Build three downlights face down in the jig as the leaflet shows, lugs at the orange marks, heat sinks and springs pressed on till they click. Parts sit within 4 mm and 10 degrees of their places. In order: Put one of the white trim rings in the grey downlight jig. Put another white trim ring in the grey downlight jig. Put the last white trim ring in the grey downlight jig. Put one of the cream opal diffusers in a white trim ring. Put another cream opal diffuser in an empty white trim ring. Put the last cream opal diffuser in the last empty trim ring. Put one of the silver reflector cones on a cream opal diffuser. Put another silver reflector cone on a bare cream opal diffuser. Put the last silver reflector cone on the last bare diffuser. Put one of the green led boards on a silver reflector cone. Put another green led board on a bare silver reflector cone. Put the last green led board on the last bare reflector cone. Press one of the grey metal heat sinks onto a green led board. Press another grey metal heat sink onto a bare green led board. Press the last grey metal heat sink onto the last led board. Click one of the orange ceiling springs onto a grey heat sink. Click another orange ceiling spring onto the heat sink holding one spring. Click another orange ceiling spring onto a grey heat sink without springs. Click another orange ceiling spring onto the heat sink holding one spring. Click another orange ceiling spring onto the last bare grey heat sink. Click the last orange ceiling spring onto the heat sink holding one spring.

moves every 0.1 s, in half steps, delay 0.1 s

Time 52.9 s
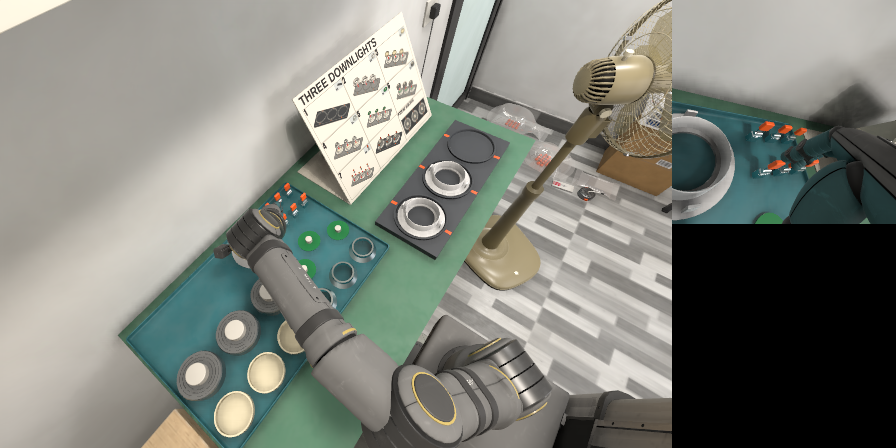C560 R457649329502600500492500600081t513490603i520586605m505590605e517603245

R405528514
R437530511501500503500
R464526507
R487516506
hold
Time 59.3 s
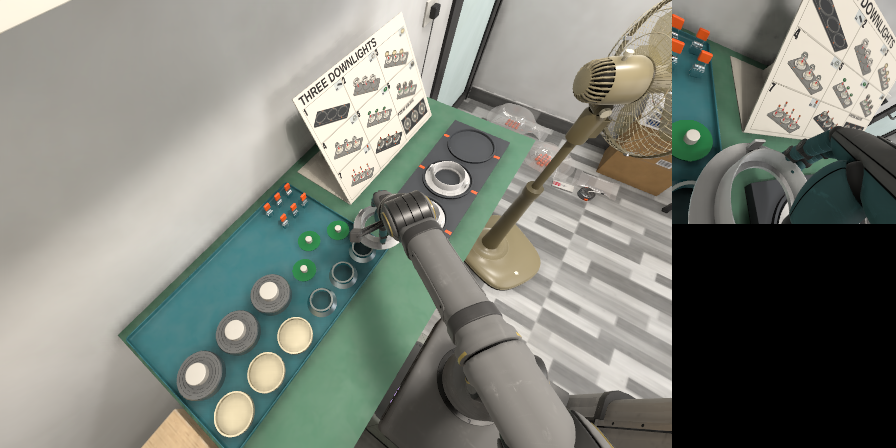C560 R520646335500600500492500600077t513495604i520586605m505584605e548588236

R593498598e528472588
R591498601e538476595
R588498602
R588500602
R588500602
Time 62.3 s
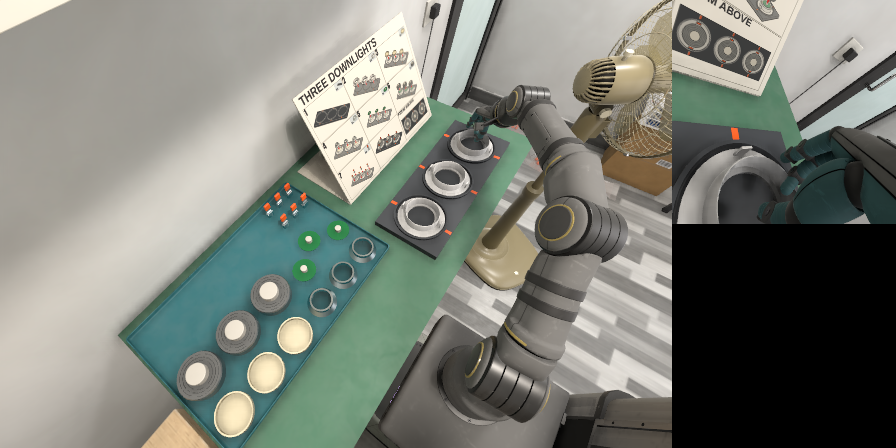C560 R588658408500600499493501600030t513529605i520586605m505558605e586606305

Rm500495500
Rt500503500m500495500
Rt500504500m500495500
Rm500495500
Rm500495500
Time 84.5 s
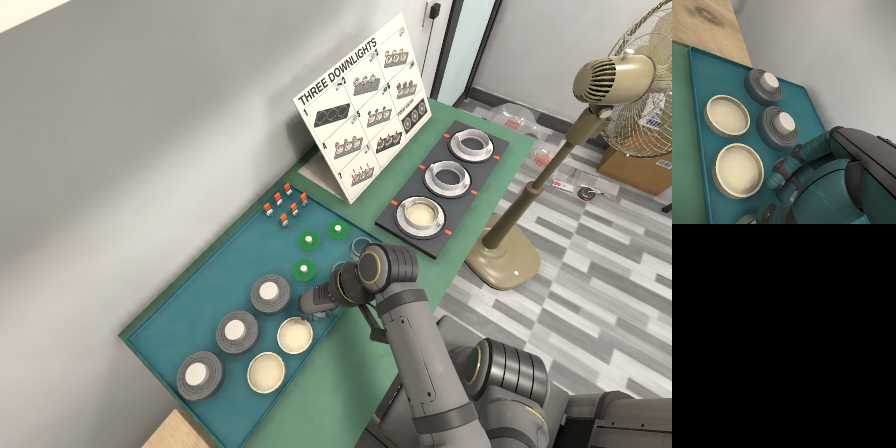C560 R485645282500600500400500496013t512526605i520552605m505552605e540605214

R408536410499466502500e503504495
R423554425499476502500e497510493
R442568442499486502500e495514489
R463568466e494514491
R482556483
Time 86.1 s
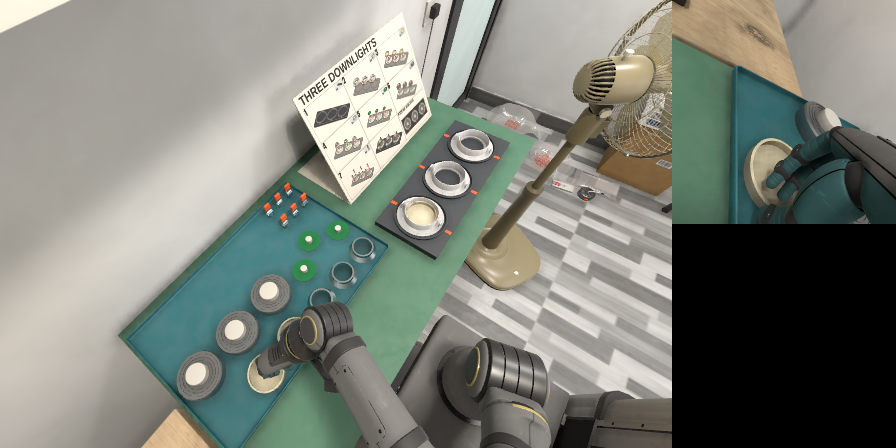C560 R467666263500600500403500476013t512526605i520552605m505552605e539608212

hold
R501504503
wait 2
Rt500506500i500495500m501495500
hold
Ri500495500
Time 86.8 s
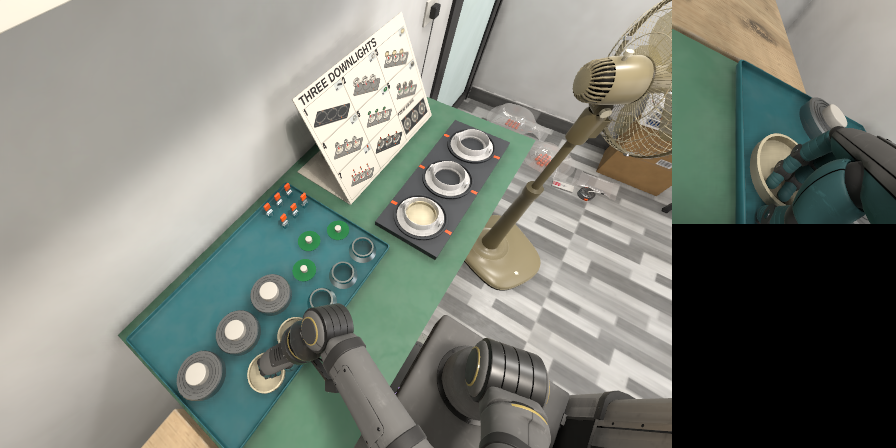C560 R467668263500600500403500476012t512527605i520552605m505551605e539609212

Rt500505500i500494500m500495500
Rt500505500i500494500m500495500
Rt500505500m500495500
Rt501507497i499497498m499497498
Rt502514494i498494497m499495496
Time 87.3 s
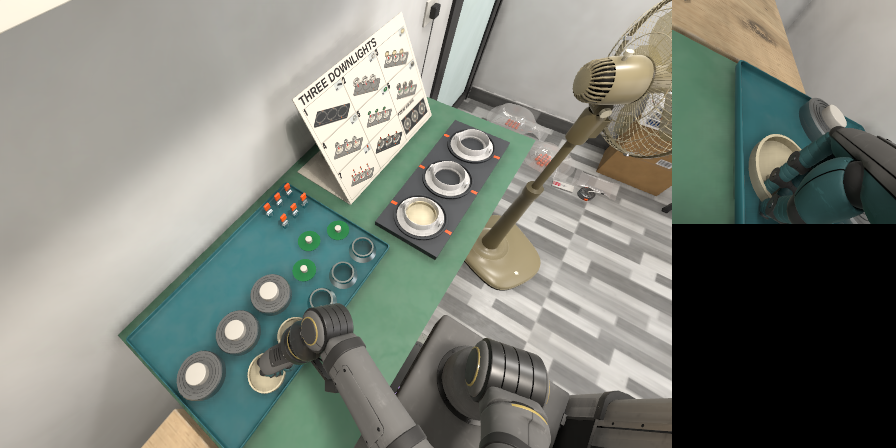C560 R467667263500600500403500476000t512533605i521545606m506545606e539608212

Rt503520490i497492495m499492494
Rt502518491m499492495
Rt502519492i498491496m499491496e504488508
Re518460527
Rt503518493e533434548
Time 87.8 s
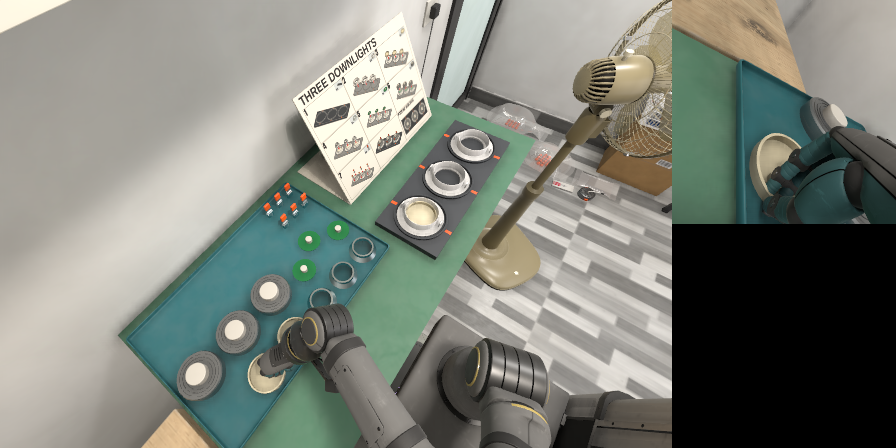C560 R467668263500600500403500476000t512534604i520544605m506545605e539608212

Re541422565
Re542424574
Re541430580
Re537440585
Re536448586
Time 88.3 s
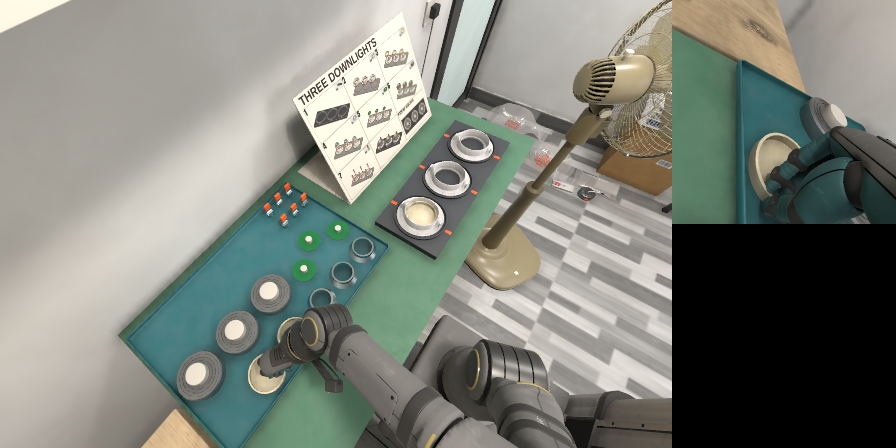C560 R467668263500600500403500476000t512534604i520544605m506544605e547593225

Re534456587
Re529464586
Re525472581
Re522480575
R499494502e517488554
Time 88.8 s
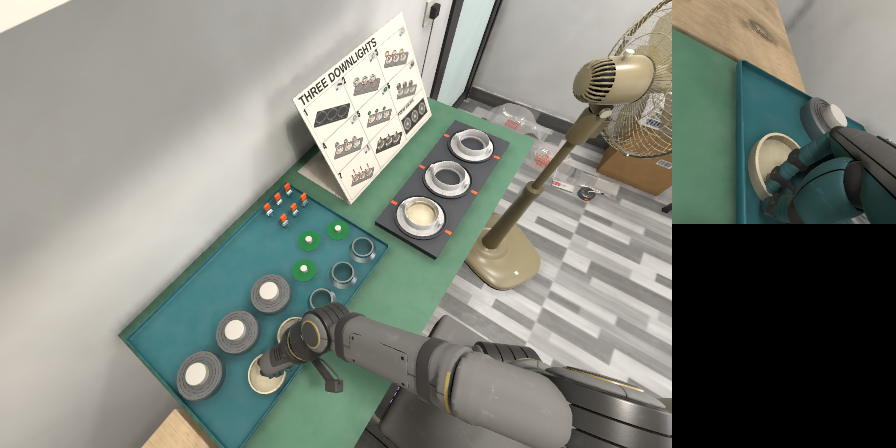C560 R467668263500600500403500476000t513534604i520544605m506544605e554584243

R499482502e512496518
R499460502
R500434500
R509414511498504499500
R528406533499514497500
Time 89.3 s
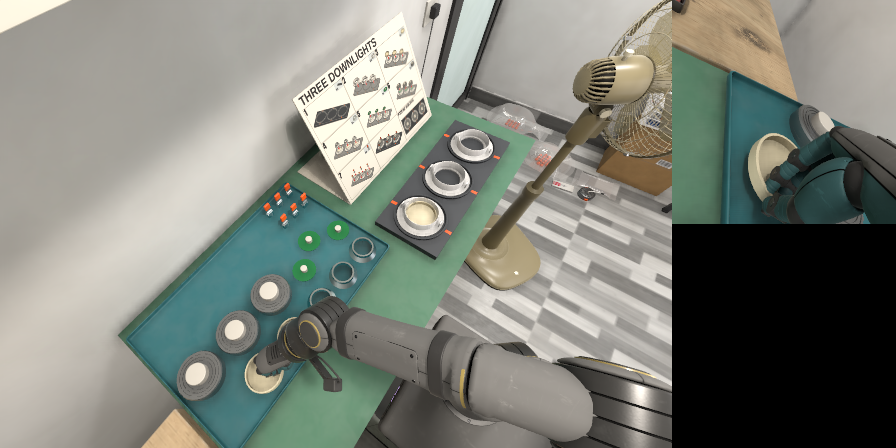C560 R467660263500600500403500476000t513534604i520544605m506545605e558583246

R552418559498526496500
R572440579498536496500e529520445
R585466592496542495500e534512470
R591484601496546495500e536504493
R593494605497548493500e534500503
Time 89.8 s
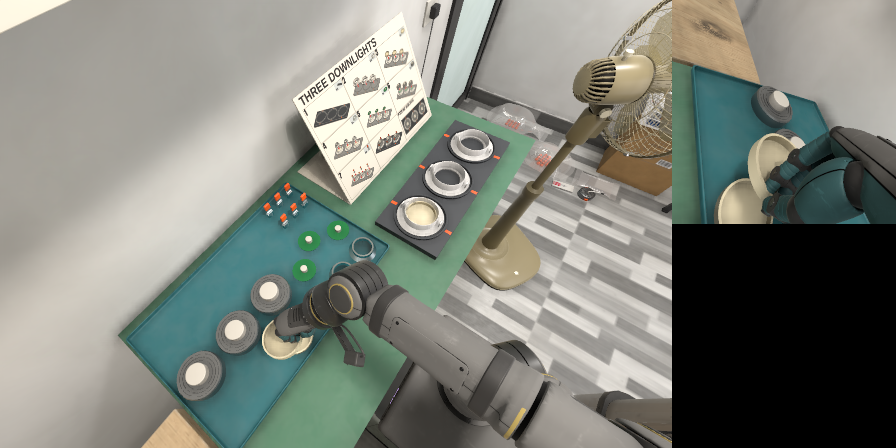C560 R480646277502600498400501498000t513534604i520544605m506545605e564587232

R593498605497548493500t503519492i498492497m498490495e522500500
R593500605497548493500e515500503
R593502605497548493500e502500504
R593502605497550493500
R593502605498550492500
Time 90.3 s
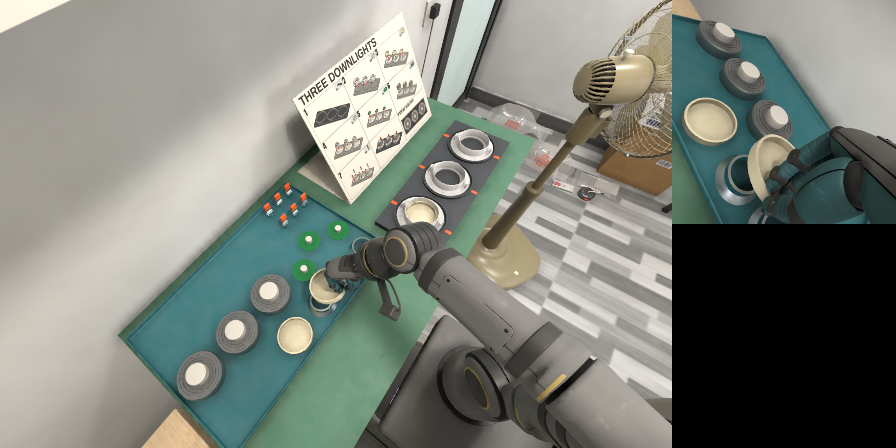C560 R500645299504600495406505533000t513535604i521545605m506545605e569587233

R593502605498550492500
R593502605497548493500
R593502605497548493500
R593502605497548493500
R593500605497548493500
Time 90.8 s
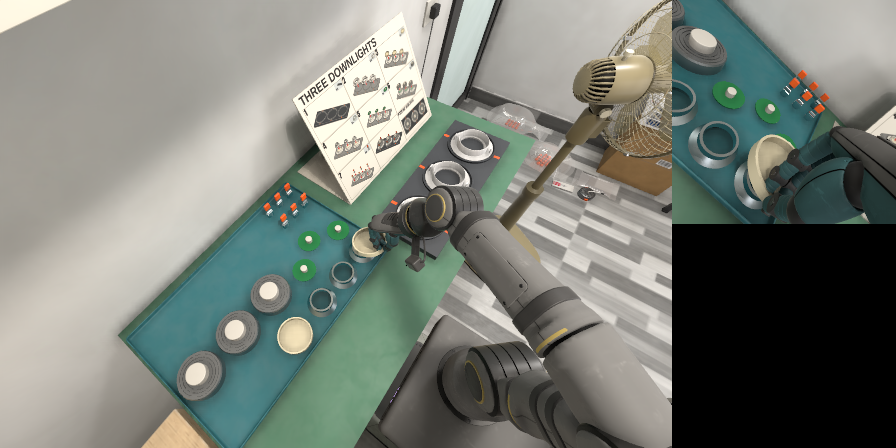C560 R518645319505599491422510561000t513535604i521545605m506545605e565585237

R593500605497548493500
R593502605498548492500
R595502606500548493500
R595502606499550494500
R593502605499550494500
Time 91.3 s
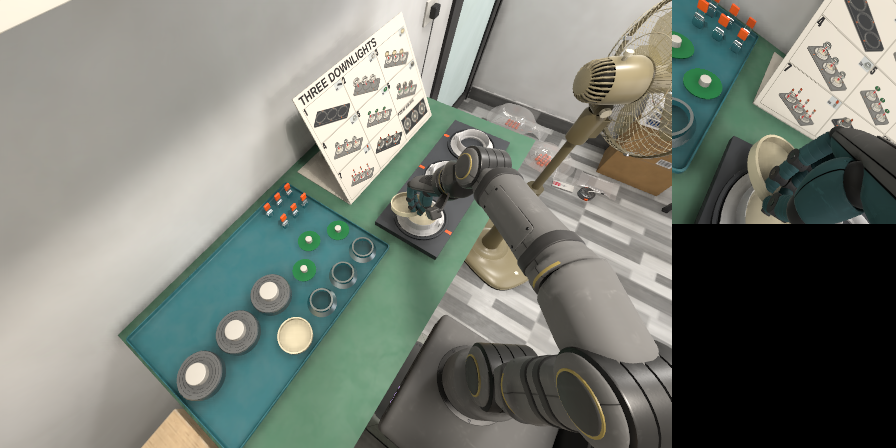C560 R538645340506599486448515584000t513535604i521545605m506545605e562582250

R593504605499544494500
R595506603499532494500
R589512597499518497500
R580518586
R562522570
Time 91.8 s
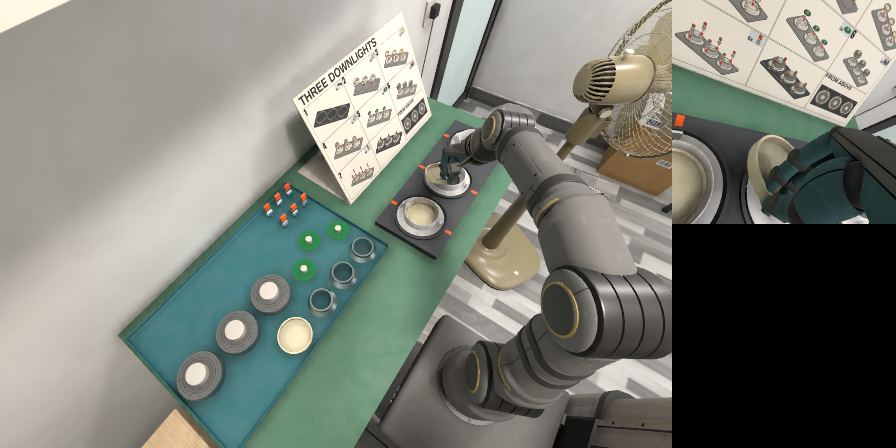C560 R560646364504598483475518595000t513535604i521545605m506545606e565582269

R541524546
R521522526
R508514510
hold
R499500502501502498500
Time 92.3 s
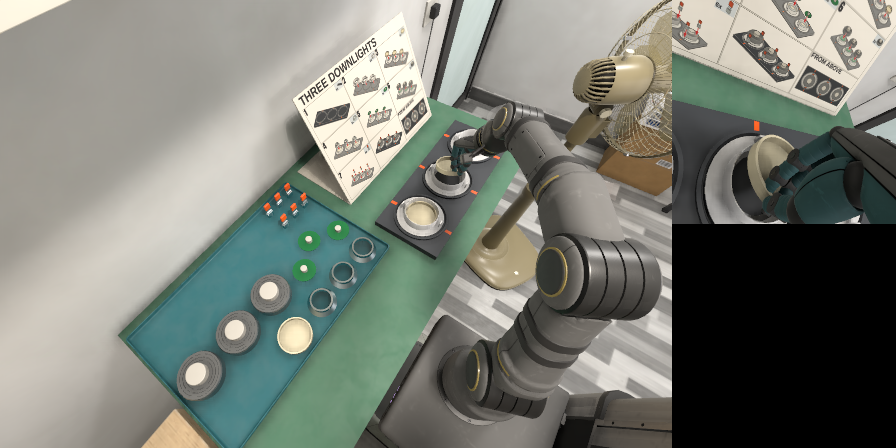C560 R568650372504598483475517595000t513535604i521545605m506545606e568585279

hold
hold
R500500500
R500502500t504518492i497491496m499489493
R501506498499498497500
R501510498499496494500
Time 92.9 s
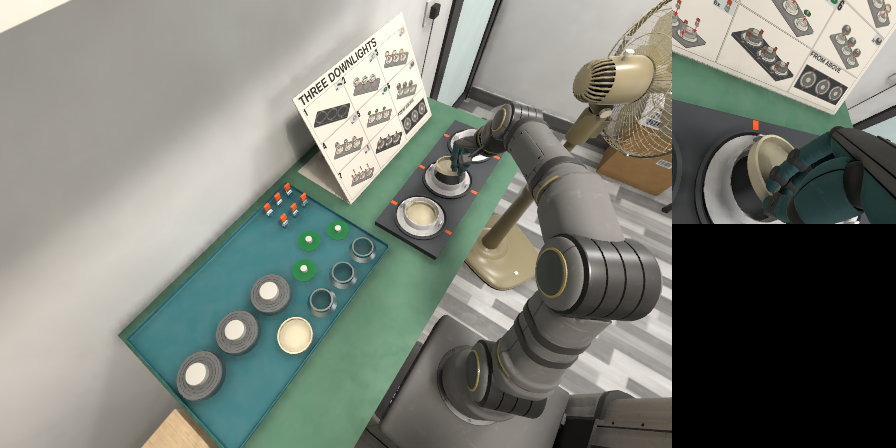C560 R568651372505599483476517596000t513535604i521544605m507545605e567585279

R501512498
R501512498
R498512499e509500501
R498512499
R499512502
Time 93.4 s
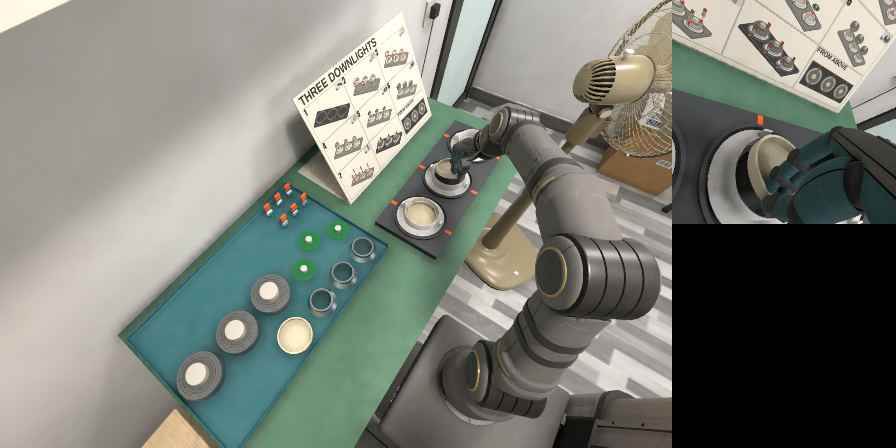C560 R568653371507598483475518595000t514534604i521544605m508544605e568585279

R499510502
R499512502
R500512500
R500512500
R500512500
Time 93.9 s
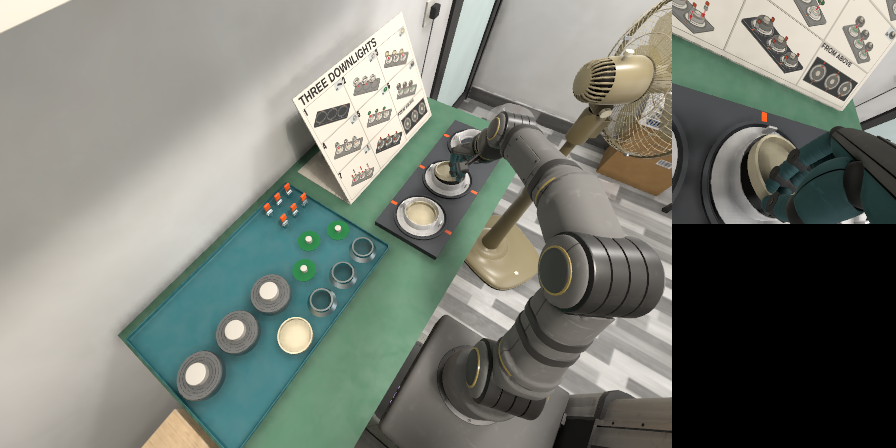C560 R568656372507598483475518595000t514534604i521544605m508544605e569585280

R497512501
R497510501
hold
hold
hold
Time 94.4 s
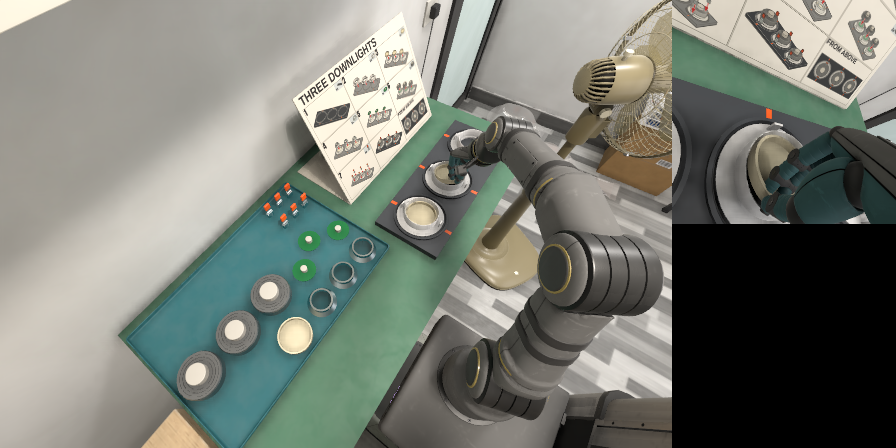C560 R568658371507598483475518595000t514534604i521544605m508544605e569585280

R500500500
Ri497492497m497490495
R499500502t501509497i499496499m498496498
Rt500499500i501500500m501500500
R498500506i500501500m500501500
R498500506t500498500m501501500
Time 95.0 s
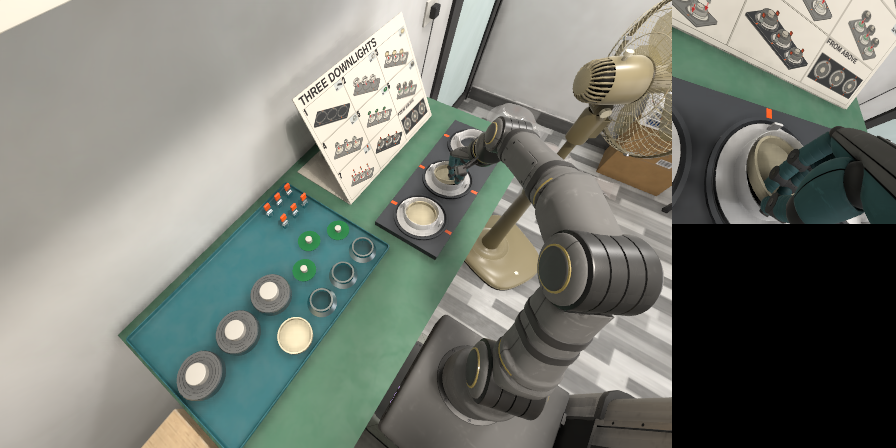C560 R568658372507598483475518595000t513533605i522545606m508545605e569585280

R497498508t500498499i500502499m500502499
R497498508t500497499i500503499m500503499
R497492508t500494500i500506500m499506500
R497486508
R497480505506500502500i499504501m498504501
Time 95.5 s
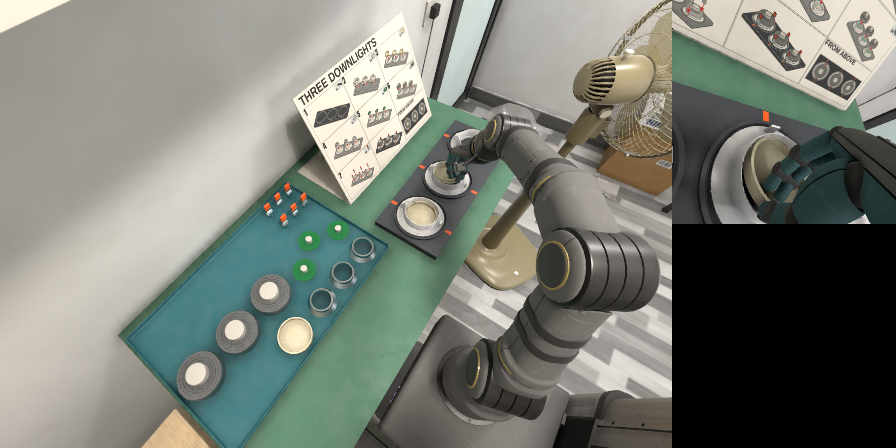C560 R568657373507598483475518595009t513528604i521550605m507550605e569586281

R499480502519500508500t499499500
R499482497526500512500
R502484497526500512500
R501488498519500508500
hold
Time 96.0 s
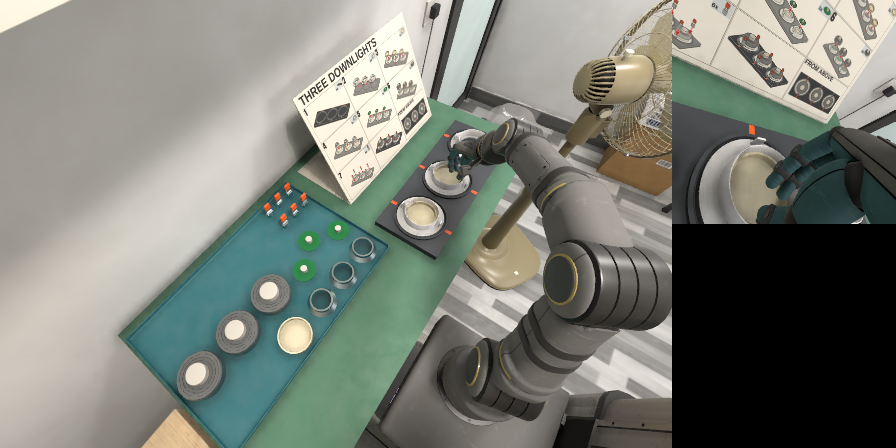C560 R567653373501600497474504597014t513526604i520552606m506552605e568584277

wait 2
R500500500
hold
R500498500
R498488499
R493476496
R479466481
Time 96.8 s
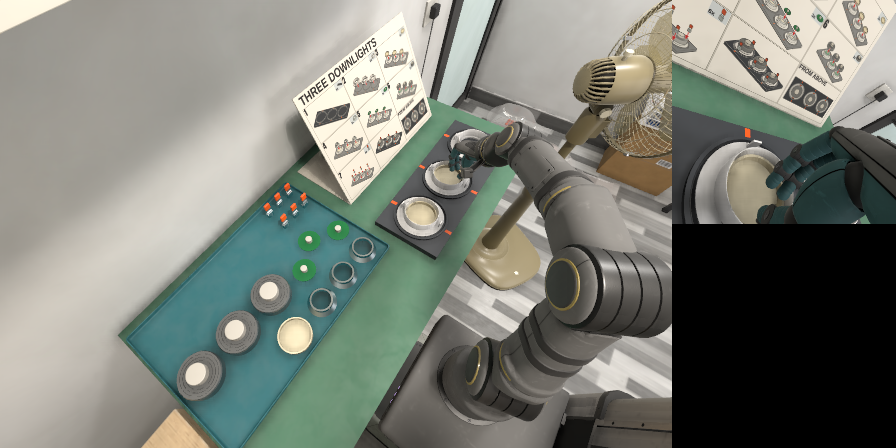C560 R568653374500600500474501597014t512526604i520552606m506552605e568583275

R462462463500498500500
R442466442500490500500
R430476428500480500500
R423486420500468500500
R421492416499458502500
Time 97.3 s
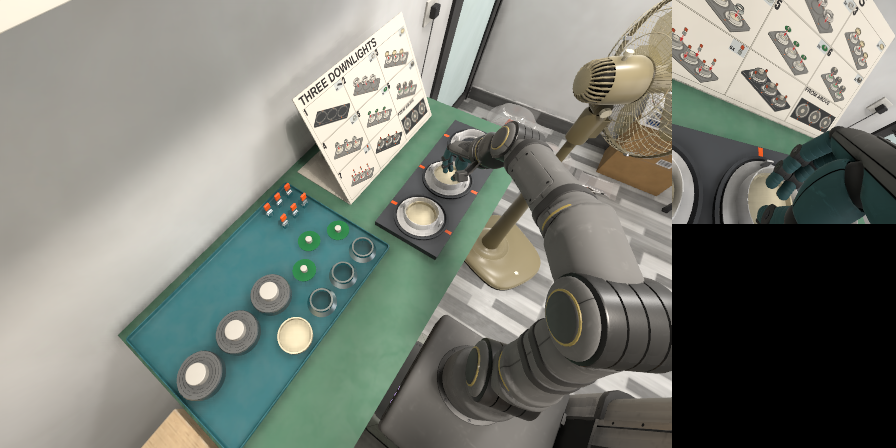C560 R559645365501600500470500595014t512526604i520552606m506553605e564582265

R421496416499454502500
R421498416497452501500
R420500418497452501500
R420500418497452501500
R420500418499452502500
